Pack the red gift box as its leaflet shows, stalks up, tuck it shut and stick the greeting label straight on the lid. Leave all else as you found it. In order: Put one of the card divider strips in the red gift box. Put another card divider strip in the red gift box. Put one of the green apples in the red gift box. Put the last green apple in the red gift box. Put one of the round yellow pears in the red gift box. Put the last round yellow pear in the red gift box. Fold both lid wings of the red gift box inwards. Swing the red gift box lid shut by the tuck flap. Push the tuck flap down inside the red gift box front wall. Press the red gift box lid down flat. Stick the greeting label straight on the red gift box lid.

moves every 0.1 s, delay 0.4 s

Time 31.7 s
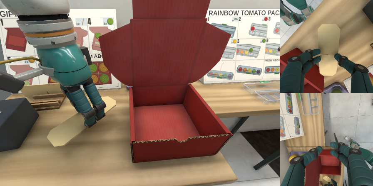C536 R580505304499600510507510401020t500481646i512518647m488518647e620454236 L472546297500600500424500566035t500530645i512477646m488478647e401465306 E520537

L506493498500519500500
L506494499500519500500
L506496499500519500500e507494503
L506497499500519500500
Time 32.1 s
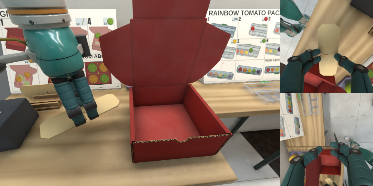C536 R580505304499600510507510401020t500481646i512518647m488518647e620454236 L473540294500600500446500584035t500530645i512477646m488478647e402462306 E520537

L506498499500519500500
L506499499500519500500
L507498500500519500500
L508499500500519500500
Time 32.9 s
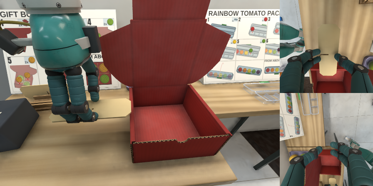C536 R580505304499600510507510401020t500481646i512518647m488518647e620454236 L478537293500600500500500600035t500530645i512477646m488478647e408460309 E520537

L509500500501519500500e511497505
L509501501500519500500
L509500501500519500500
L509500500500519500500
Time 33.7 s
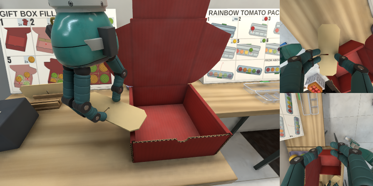C536 R580505304499600510507510401020t500481646i512518647m488518647e620454236 L485537294500600500551500586035t500530645i512477646m488478647e416460312 E520537

L509500501500519500500
L509501500500519500500
L509501500500518500500e510497502
L509501500500518500500
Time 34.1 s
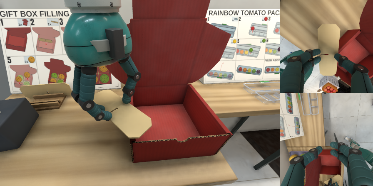C536 R580505304499600510507510401020t500481646i512518647m488518647e620454236 L490537294500600500576500565035t500530645i512477646m488478647e420461313 E520537

L509500501500519500500
L507502501500519500500
L504503501501517500500
L502504500500513499500
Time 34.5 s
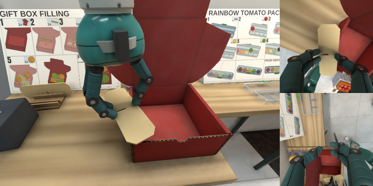C536 R580505304499600510507510401020t500481646i512518647m488518647e620454236 L494537294500600500591500541035t500530645i512477646m488478647e424461314 E520537

L501503499500508499500
hold
L500500500500501500500
hold
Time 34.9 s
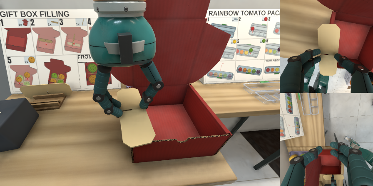C536 R580505304499600510507510401020t500481646i512518647m488518647e620454236 L496538294500600500598500518035t500530645i512477646m488478647e427461315 E520537

hold
hold
L498504500500503500500
L497509499500505500500
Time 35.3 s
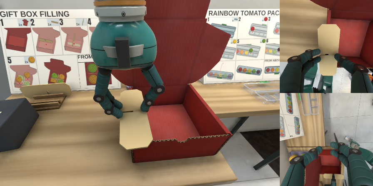C536 R580505304499600510507510401020t500481646i512518647m488518647e620454236 L497539294501600500600499508035t500530645i512477646m488478647e427461315 E520537

L497509499
L499507499
L500504500
hold
hold
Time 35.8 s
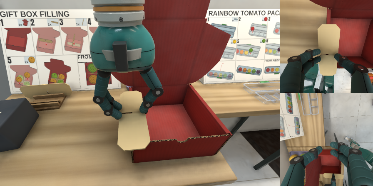C536 R580505304499600510507510401020t500481646i512518647m488518647e620454236 L496541294501600500600499504035t500530645i512477646m488478647e427462315 E520537

L500500500t500494498i500502499m500505498
Lt500498499i500497500m500498499
Lt500504500i500491501m500491500
Lt500506501i500490501m500489500
Lm500489501
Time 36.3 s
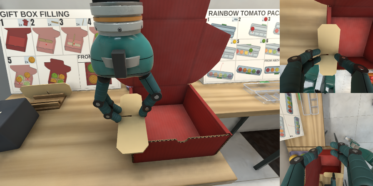C536 R580505304499600510507510401020t500481646i512518647m488518647e620454236 L496542294501600500600499503035t500530645i512477646m488478647e427463315 E520537

L500498500m500494500
L499493500t500501500
L498487500500500499500
L495489500501500493500
L492494499501500488500
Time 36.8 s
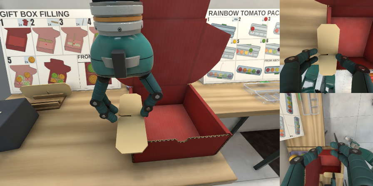C536 R580505304499600510507510401020t500481646i512518647m488518647e620454236 L496542294501600500600499503046t500533645i512469647m488470647e427463315 E520537

L489498498500499484500
L488500499500499482500e453500482
L488501499501499482500
L488501498501499482500
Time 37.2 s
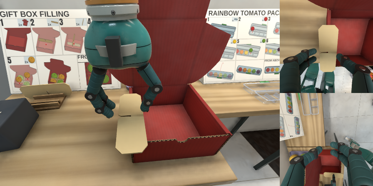C536 R580505304499600510507510401020t500481646i512518647m488518647e620454236 L495538294505600501600495503051t500535646i512467647m488466647e423461314 E520537

L489502498501499482500
L489502499501499482500
L491503499501499482500
L493505499500499481500
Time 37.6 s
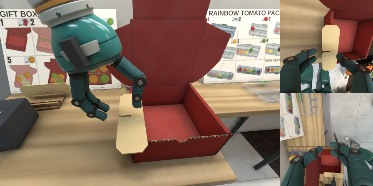C536 R580505304499600510507510401020t500481646i512518647m488518647e620454236 L491538294529596502596471504052t500535646i512467647m488466647e404461307 E520537

L495508499500499481500
L496509500501499482500
L498510500501499483500
L499509500501499485500
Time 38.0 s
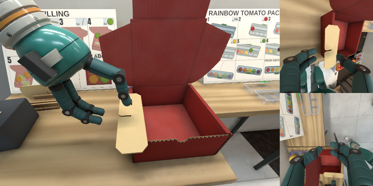C536 R580505304499600510507510401020t500481646i512518647m488518647e620454236 L487539293553585504585447505052t500535646i512466647m488466647e386462296 E520537

L499506499500500490500
L499503500500500495500
hold
hold
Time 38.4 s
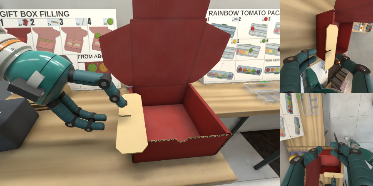C536 R580505304499600510507510401020t500481646i512518647m488518647e620454236 L485542293573568506568427505052t500535646i512466647m488466647e378466287 E520537

hold
L504504502t500495500i500504500m500504500
L508507504500501500500t500488500i500512500m500512500
L511506505t500488500i500512500m500512500e505514505
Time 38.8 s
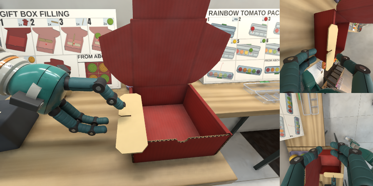C536 R580505304499600510507510401020t500481646i512518647m488518647e620454236 L485544293579561506561421505052t500535646i512466647m488466647e375470284 E520537

L511502503t500497500i500502500m500502500e504515502
L510500501t500494498i500505499m500505499e504512502
L509500501t500498500i500501500m500501500e504508504
L506500500t500494499i500505499m500505499e503505503
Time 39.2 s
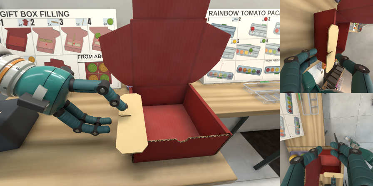C536 R580505304499600510507510401020t500481646i512518647m488518647e620454236 L487545294579561505561421504044t500531646i512470647m488469647e377472285 E520537

Lt500493499i500506499m500505499e501502501
Lt500499500i500501500m500501500
L500500500t500502501m500500501
Lt500498501i500502501m500502501
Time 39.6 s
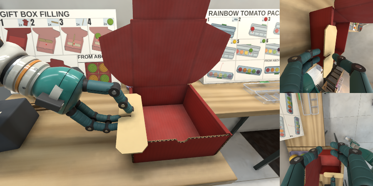C536 R580505304499600510507510401020t500481646i512518647m488518647e620454236 L491546295579561505561421504029t500523645i512477646m488476646e379477287 E520537

Li500504501m500504501
Lt500495500m500505500
Lt500495500i500505500m500505500
Lt500495500i500506500m500506500
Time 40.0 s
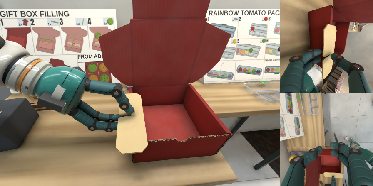C536 R580505304499600510507510401020t500481646i512518647m488518647e620454236 L492546295579561505561421504024t500520645i512480646m488479646e379477287 E520537

Lt500495500i500506500m500505500
Lt500495500i500506500m500506500
Lt500495500i500506500m500506500
Lt500500499i500506500m500506500
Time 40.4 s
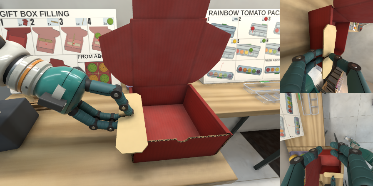C536 R580505304499600510507510401020t500481646i512518647m488518647e620454236 L492546295579561505561421504013t500515646i512484647m488484647e379477287 E520537

Lt500499499i500502499m500502499
Lt500493497i500504498m500504498
Lt500487495i500506496m500506497
Lt500485493i500509495m500508496
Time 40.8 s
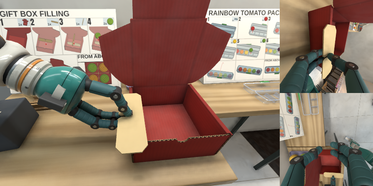C536 R580505304499600510507510401020t500481646i512518647m488518647e620454236 L492546295579561505561421504004t500511646i512490648m488490647e379477287 E520537

Lt500486494i500509496
Lt500487494m500509496
hold
hold
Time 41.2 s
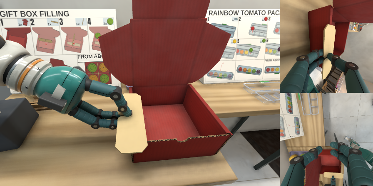C536 R580505304499600510507510401020t500481646i512518647m488518647e620454236 L492546295579561505560420504001t500510645i512492647m488491647e379477287 E520537

L499497500
L499493500
L501489500500499503500
L503486501499499507500
L506482501499499513500
L508480500498499517500e521482523
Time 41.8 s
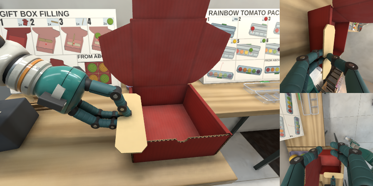C536 R580505304499600510507510401020t500481646i512518647m488518647e620454236 L492545295579561505560420504000t500509645i512492646m488492646e379477287 E520537

L510483499498498519500e528487528
L511489500498498520500
L513493500498498520500
L515494500498498520500
